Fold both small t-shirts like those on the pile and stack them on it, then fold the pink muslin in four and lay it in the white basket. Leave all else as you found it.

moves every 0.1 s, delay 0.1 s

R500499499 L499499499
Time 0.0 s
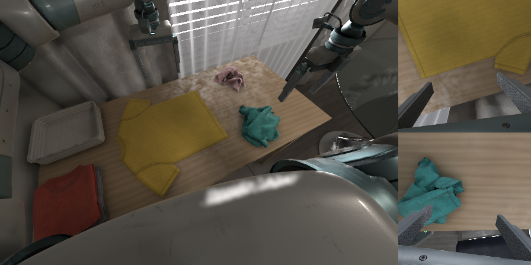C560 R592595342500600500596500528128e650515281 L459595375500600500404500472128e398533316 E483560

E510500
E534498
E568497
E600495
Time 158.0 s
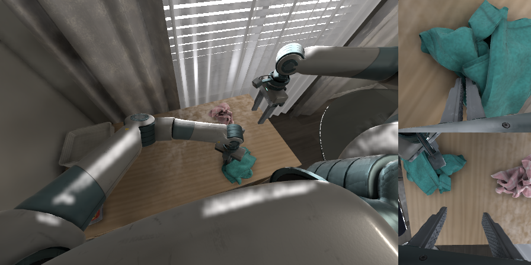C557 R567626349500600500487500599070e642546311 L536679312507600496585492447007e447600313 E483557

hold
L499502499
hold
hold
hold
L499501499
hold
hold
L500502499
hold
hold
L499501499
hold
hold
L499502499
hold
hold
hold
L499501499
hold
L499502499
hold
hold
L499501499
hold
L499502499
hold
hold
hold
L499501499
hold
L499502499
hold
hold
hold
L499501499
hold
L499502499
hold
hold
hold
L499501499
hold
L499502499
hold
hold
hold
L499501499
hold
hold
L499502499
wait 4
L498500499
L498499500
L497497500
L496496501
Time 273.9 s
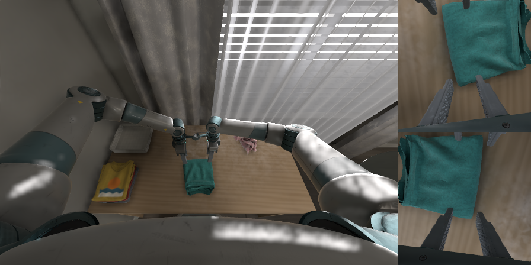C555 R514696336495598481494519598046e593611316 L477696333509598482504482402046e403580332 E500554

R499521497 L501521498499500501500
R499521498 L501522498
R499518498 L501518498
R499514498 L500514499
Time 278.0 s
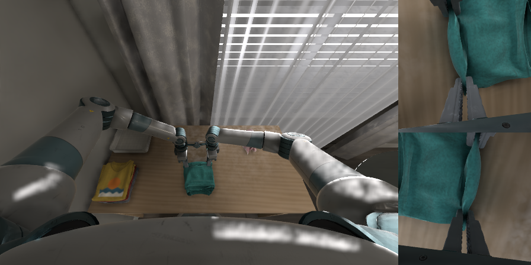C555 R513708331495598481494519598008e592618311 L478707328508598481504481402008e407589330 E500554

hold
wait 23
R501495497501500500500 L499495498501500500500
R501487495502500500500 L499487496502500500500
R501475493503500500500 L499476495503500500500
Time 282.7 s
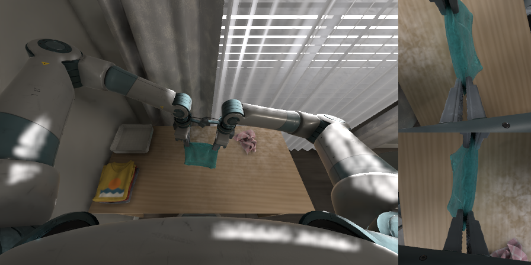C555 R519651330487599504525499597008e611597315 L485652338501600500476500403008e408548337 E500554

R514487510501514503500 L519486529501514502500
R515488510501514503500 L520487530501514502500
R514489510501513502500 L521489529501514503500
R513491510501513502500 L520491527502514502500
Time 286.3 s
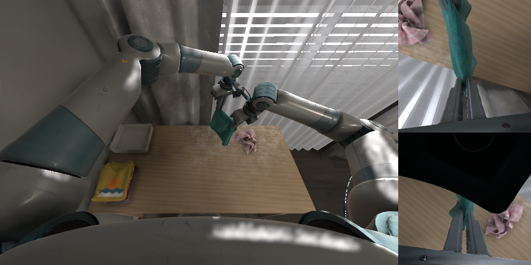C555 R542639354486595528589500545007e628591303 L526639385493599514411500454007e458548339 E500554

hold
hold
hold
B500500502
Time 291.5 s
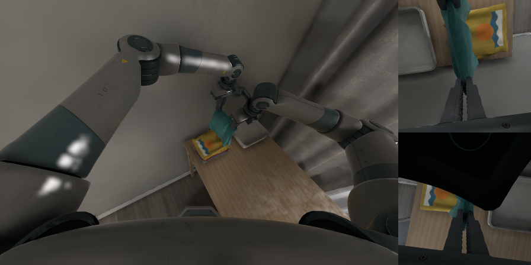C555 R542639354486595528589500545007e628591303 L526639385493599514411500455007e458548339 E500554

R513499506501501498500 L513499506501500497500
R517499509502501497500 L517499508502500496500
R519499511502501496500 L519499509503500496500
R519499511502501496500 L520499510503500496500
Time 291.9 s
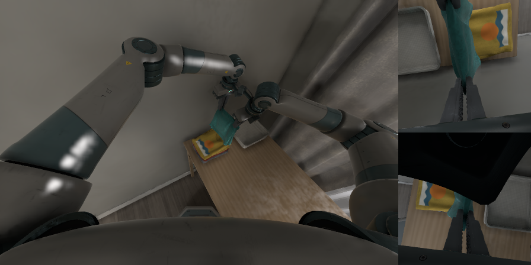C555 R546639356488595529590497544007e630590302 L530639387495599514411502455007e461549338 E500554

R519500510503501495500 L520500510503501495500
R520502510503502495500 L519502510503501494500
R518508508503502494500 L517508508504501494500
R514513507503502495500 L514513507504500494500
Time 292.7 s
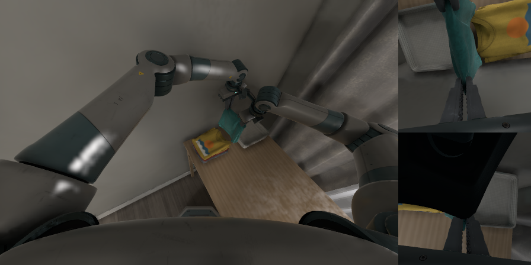C555 R558645362500594534590485541007e632591299 L542645393506598521411515457007e466556337 E500554

R499517499 L498518499
R499513498 L498513498501500498500
R499507498 L499506498
R499503498500500499500
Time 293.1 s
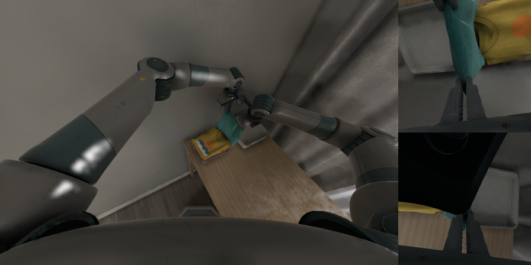C555 R558653362503593536590482540007e631595298 L542653393509597522411518458007e465561337 E500554

hold
hold
R499498499
hold
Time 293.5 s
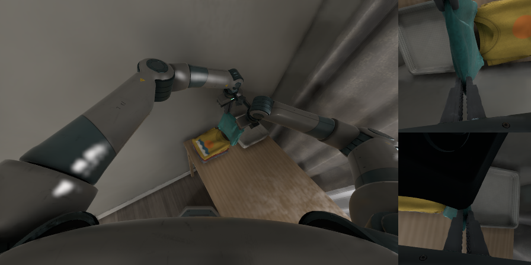C555 R558653362503593536590482540007e630595298 L542653393510597522411519458007e465561337 E500554

hold
R498498499 L498499498
R498497499 L497498498
hold
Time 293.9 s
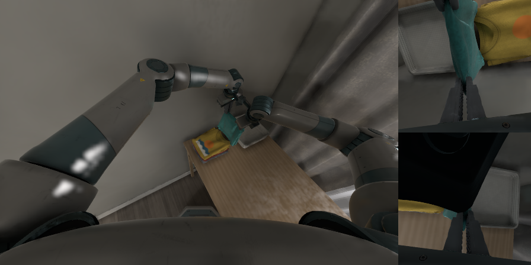C555 R558653362503593536590482540007e630595299 L542653393510597522411518458007e464561337 E500554

hold
hold
hold
hold
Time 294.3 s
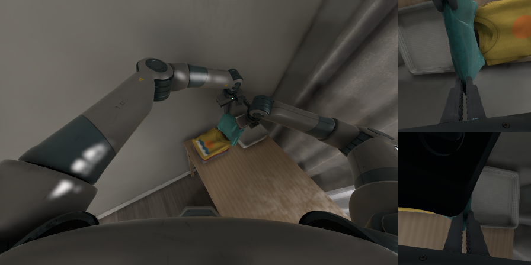C555 R558653362503593536590482540007e630595299 L541653393510597522411519458007e464561337 E500554

hold
hold
hold
hold
Le501512499
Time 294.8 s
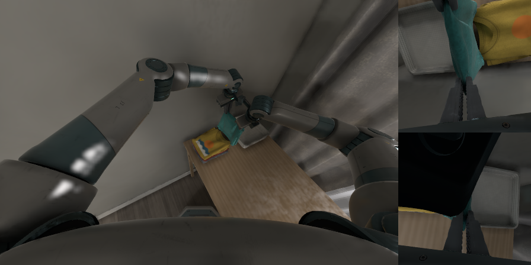C555 R558653362503593536590482540007e630595299 L541653393510597522411519458007e464561337 E500554

Le496523498
L499499498e495530497
Le496532496
Le500532495
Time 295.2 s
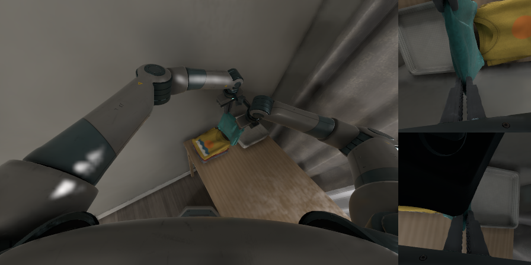C555 R558653362503593536590482540007e630595299 L542653393510597522411519458007e462569337 E500554

L499499499e501532493
Le503531492
Le504531491
Le506530490
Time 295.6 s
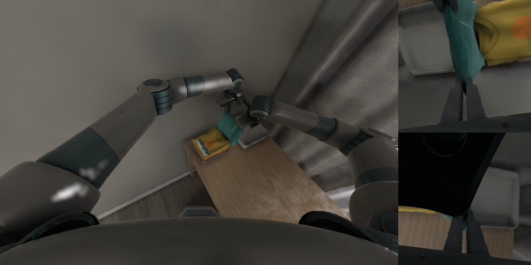C555 R558653362503593536590482540007e630595299 L542653393510597522411518458007e462580335 E500554

Le508529489
Le510527488
L499499499e511526487
Le513525486
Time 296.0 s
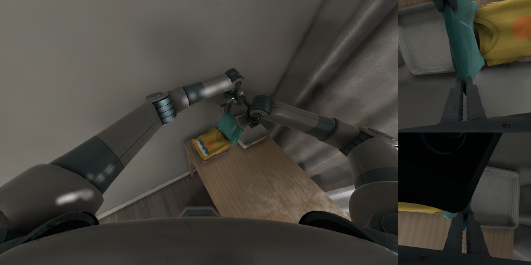C555 R558653362503593536590482540007e630595299 L542653393510597522411519458007e464589331 E500554

Le513521487
hold
hold
hold
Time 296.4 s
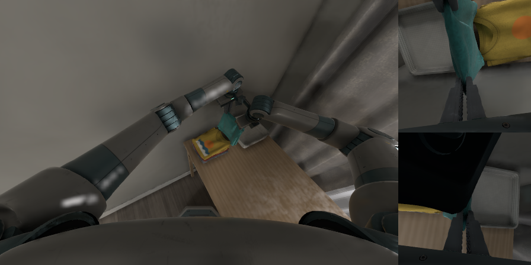C555 R558653362503593536590482540007e630595299 L542653393510597522411519458007e466595328 E500554

hold
hold
hold
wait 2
R496500498 L496500497501500499500
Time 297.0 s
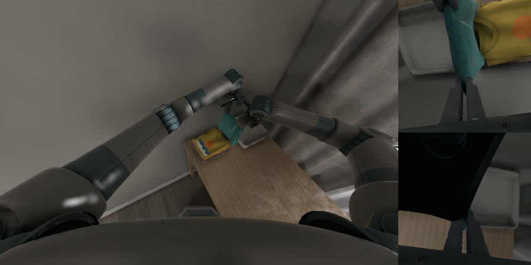C555 R558653362503593536590482540007e630595299 L542653393510597522411519458007e466595328 E500554

R493502496501501499500 L493502496
R489505494501501498500 L489505494501500498500
R485507492502501498500 L486506493501500497500
R484507491502501497500 L484507492502501497500
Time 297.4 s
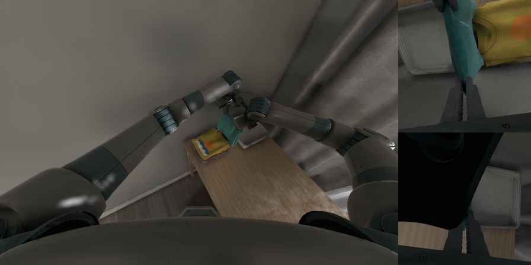C555 R555654361504593536590481539007e628596300 L539654392511597523412520458007e463597328 E500554

R483507490502501497500 L483507491502501496500
R483506490501501497500 L483507490501501496500
R483506490501501497500e484508510 L483506490500500496500
R483506491501501496500 L483506490500500497500
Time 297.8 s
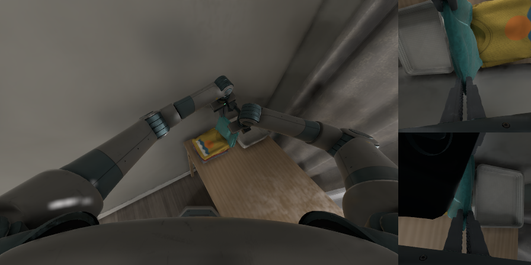C555 R550657358508592538590477537007e624600302 L534657389515596525412525459007e454603327 E500554

R483505491501501496500 L483506491501500497500
R483506491501501496500 L483506490501500496500e479517492
R483506490501501497500 L483506490501501496500
R483506490501501497500 L483506490501501496500
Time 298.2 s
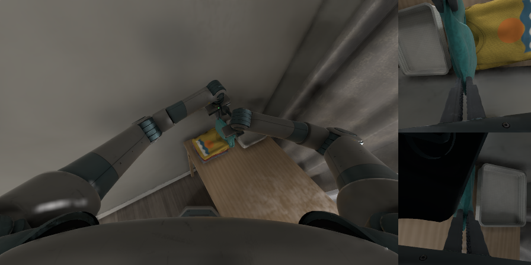C555 R544659356512591539589473536007e618603305 L529659387519595525413529460007e445609325 E500554

R483506490501501497500 L483507491501500497500
R484507491501501497500 L483508491500500497500
R484507491501501497500 L483507491500500497500
R486506492500500497500 L486505492
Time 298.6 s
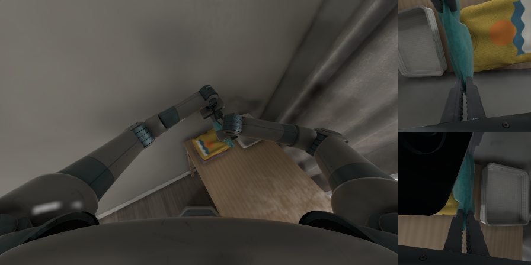C555 R539662353516590540589469534007e611607308 L523662384523594526414532460007e437614322 E500554

R489504493500500498500 L489504494500500498500
R493502496 L494502496
hold
hold
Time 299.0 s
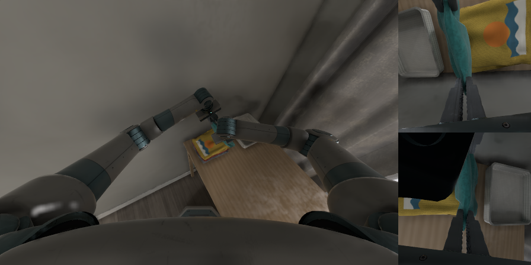C555 R536664351518590539588468534007e607610309 L520664382525593526415534460007e432616320 E500554

hold
hold
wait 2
R497499497501500498500 L496499497501500499500
R493500495501501497500 L493500495501501498500
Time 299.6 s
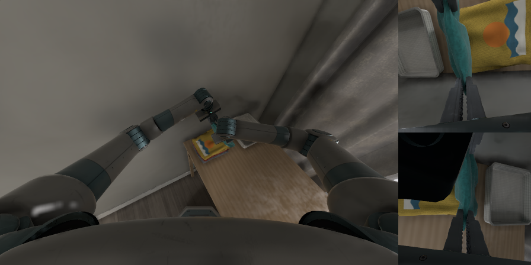C555 R536664351518590539588468534007e606610309 L520664382525593526415534460007e432616320 E500554

R488502493501501496500 L488502493502501496500
R485504492501501496500 L485503492501501495500
R484505491501501495500e476506508 L483505491501500495500
R483506490502501495500e475501512 L484505491501500495500
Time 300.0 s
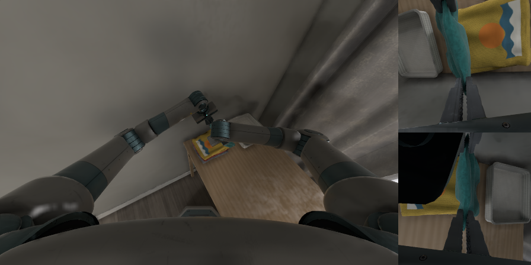C555 R532665349522589540587464533007e601612311 L516665380529592527416538462007e426619318 E500554

R484507490502501495500e475495516 L484507491502501495500
R485508491501502495500e476492517 L484508491502501495500
R485509491501502495500e476490517 L485509491501501495500
R486510492501501496500e476489516 L485510492501500496500
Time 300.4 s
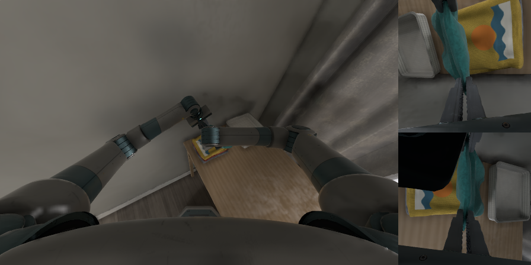C555 R527668346528587541585458531007e593612315 L510668377535589528418543463007e418622313 E500554

R486511491501501496500e477490515 L487511492501500496500
R487512492501501496500e476491514 L487512492502500496500
R487512493501501496500e475490514 L488513492502501495500
R488513493501501496500e474490513 L488513493501501495500
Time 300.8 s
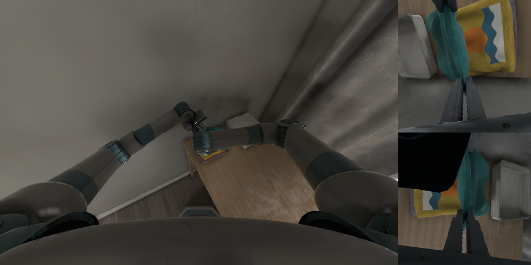C555 R521673344534584542583452529007e582608322 L505673375540587530420549464007e410627306 E500554

R488513493501501496500e473490512 L488514493501500495500
R489514493501501496500e472490511 L488514493501500496500
R490514493501501495500e471491510 L489514493502500496500
R490514493501501495500e470491510 L490514494502501495500
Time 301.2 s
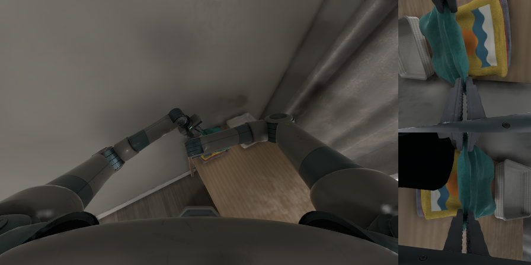C555 R518678342538582543581448527007e575605325 L502678373544585530423553465007e405629302 E500554

R490515493501501495500e469492508 L491515494502501495500
R490514494501501495500e468492507 L490515494502500494500
R491515494501502495500e467492506 L491515494502500494500
R492515494501502495500e467493505 L491515494501500494500
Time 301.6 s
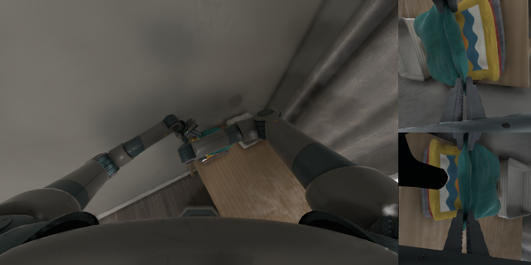C555 R514683340544579544578443525007e565603328 L498683371549581532426558467007e400632296 E500554

R493512495501501496500e472494503 L493512495501500495500
R495509496501501496500e478496501 L495509497501500496500
R498505498e487498500
Re494499500 L499502498
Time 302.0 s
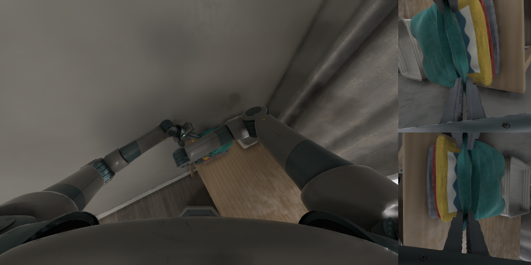C555 R512687339549576544575438523007e555601329 L496687370554578533429563467007e397634291 E500554

hold
hold
L501499499
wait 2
R501500499 L502499499
R502500499 L503500500
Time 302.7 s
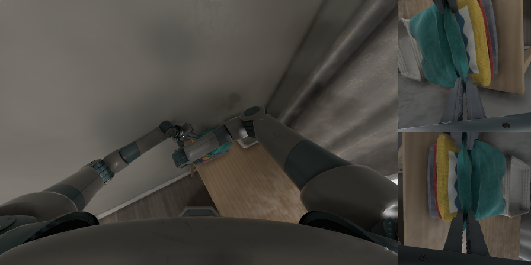C555 R512688339549576544575438523007e553601329 L496688370554577533429563468007e396634290 E500554

hold
R502500499
L501499499
hold
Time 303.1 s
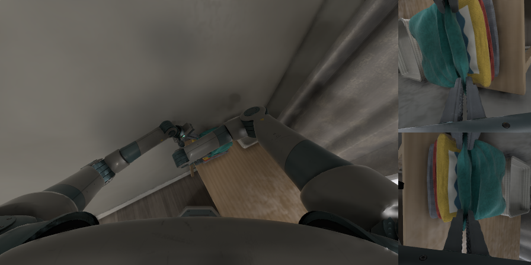C555 R512688339549576544575438523007e553601329 L496688370554577533429563468007e397634291 E500554

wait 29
R500499499 L500499498
R499499498 L499499498
R497500497 L497500497
R497501497 L497501497
R497501497 L497501496
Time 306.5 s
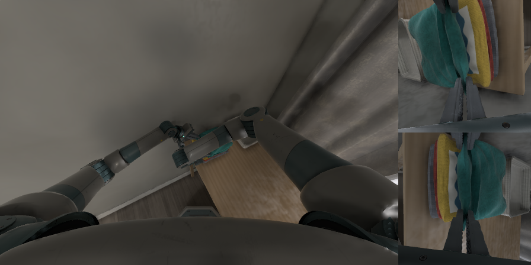C555 R512688339549576544575438523007e553601329 L496688370554577533429563468007e396634290 E500554

R498500497500500501512 L498500497500501500512
hold
L500499498
R500500499 Le503503499
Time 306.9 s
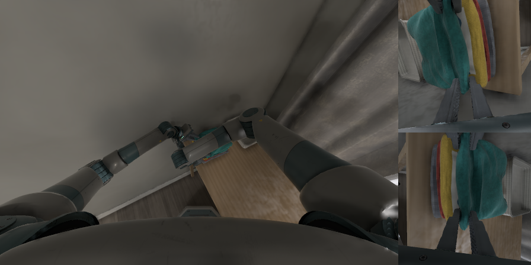C555 R511689338548576544575439523019e552602329 L495689369554577532429563468019e395634290 E500554

hold
hold
hold
hold
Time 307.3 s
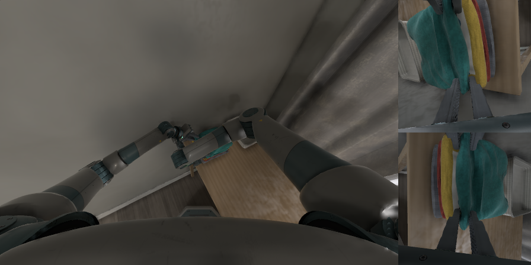C555 R511689338548576544576439523019e552602329 L495689369554577532429563468019e396634289 E500554

hold
hold
hold
hold
hold
hold
hold
hold
R501499499
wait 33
L500499499
R498499498500499501500 L497499498499499501500
R494498496499499502500 L494498496499499502500
R488497493498499503500 L489497493498500503500
R484496490498499504500 L485496491498500505500
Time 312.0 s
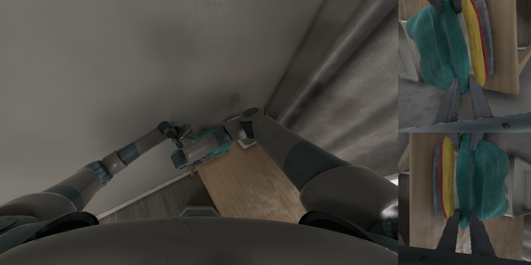C555 R509688337547577544576440524019e552601329 L493688368553578532429562467019e395634289 E500554

R482496489498499505500 L482496489497500505500
R482495489498499506500 L482495489497500506500
R485493490497498506500e500495503 L484493490497500506500
R488491492496498507500e506492505 L488490492497500508500
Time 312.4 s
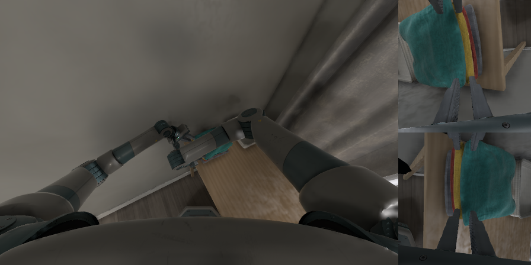C555 R502687334541581542580446527019e551602329 L487687365548583529425555465019e391631289 E500554

R493487493496498508500e513489506 L493487493496499509500
R498484494497498509500 L498484494496499509500
R503481494498498508500 L502482494497499508500
R504480495498498507500 L504480494497500507500
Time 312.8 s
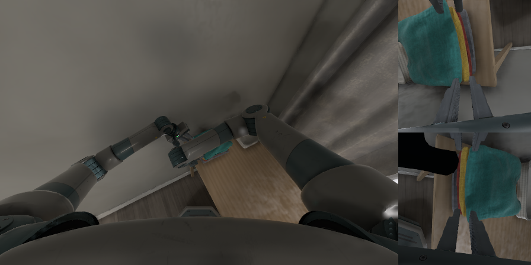C555 R501682332531586539584455531019e556598330 L485682363539589526420546462019e391629293 E500554

R505480494498499506500 L505480494498500506500
R505481495498499505500 L505480495498500505500
R505484496498499504500 L505484495498500505500
R504487497499499503500 L504487497
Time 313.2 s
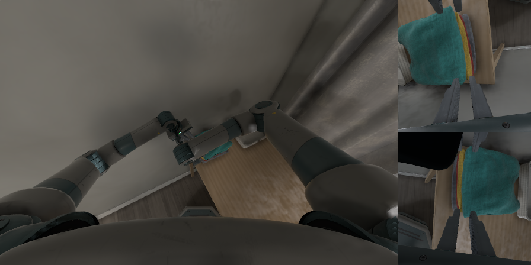C555 R502676330525589538586461533019e561595332 L486676361533591524417540461019e393627297 E500554

L503492498499500502500
R502496498500500501500
hold
hold
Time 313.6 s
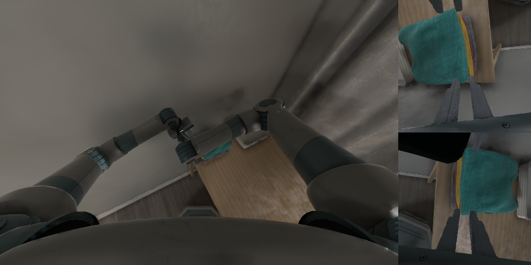C555 R502674330523590537586463534019e564594332 L486674361531592523416538460019e395625300 E500554

hold
B500500498
B500500492
B500500483
B500501473
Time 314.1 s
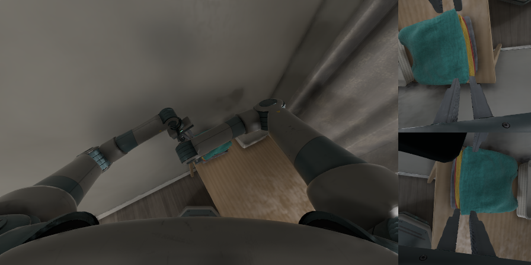C555 R503674330523590537586463534019e564594332 L487674361531592523416538460019e395625300 E500554

B500501464
B500501456
B500501449
B500501442
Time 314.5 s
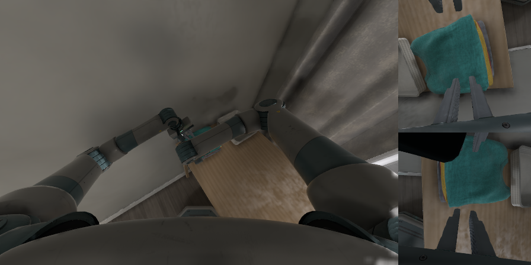C555 R503674330523590537586463534019e564594332 L487674361531592523416538460019e395625300 E500554

B500501436
B500501430
B500501425
B501502422
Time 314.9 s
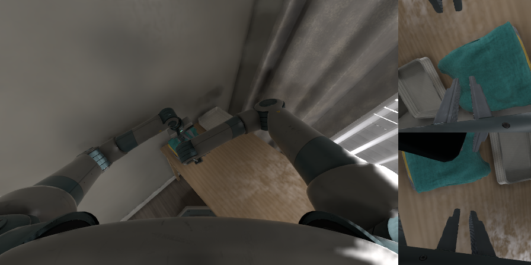C555 R503674330523590537587463534019e564594332 L486674361531592523416538460019e395625300 E500554

B501502420
B500502418
B500501418
B500501419
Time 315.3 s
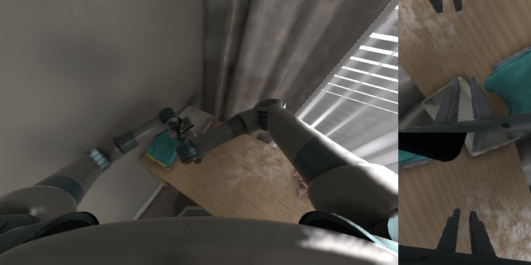C555 R503674329523590537587463534019e564594332 L486674361531592523416538460019e395625300 E500554

B500501421
B500502423
B500502427
B500501432
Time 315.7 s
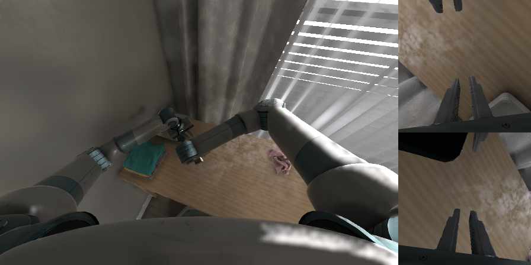C555 R502674330523590537587464534019e564594332 L486674361531592523416538460019e395625300 E500554

B500501438
B500501444
B500501451
B500501459
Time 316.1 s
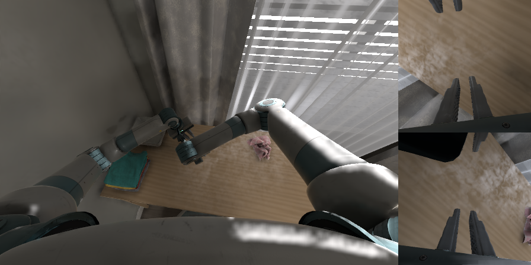C555 R502674330523590537587464534019e564594332 L486674361531592523416538460019e395625300 E500554

B500501468
B500500477
B501500486
hold
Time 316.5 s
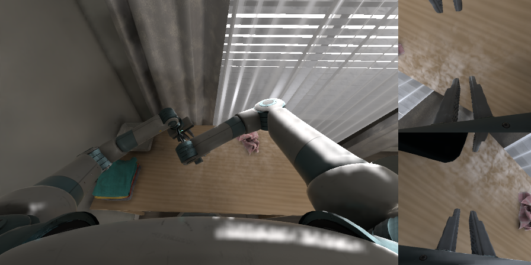C555 R502674330523590537587463534019e565594332 L486674361531592523416538460019e395625301 E500554

hold
hold
R500499499
hold
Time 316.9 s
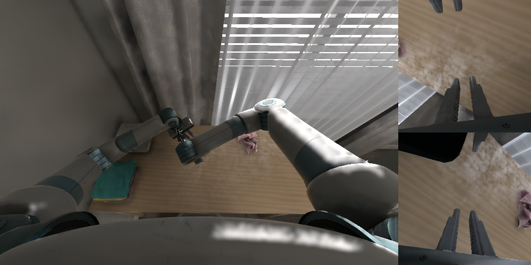C555 R503674330523590537587463534019e564594332 L486674361531592523416538460019e395625300 E500554

hold
R502499500
R507499504499501501500 L499499499498497499500
R514500510498503503500 L497498498496494498500
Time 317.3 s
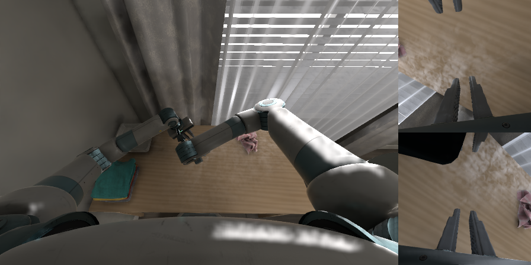C555 R503674330523590537587464534019e565594332 L486674361531592523417538460019e395625300 E500554

R524501519496505505500 L494497497493490496500
R531502525495507506505 L492496497490487495505
R536503529494508507500 L490496498489485494500
R536504530494508507500e552487493 L489496497488484494500
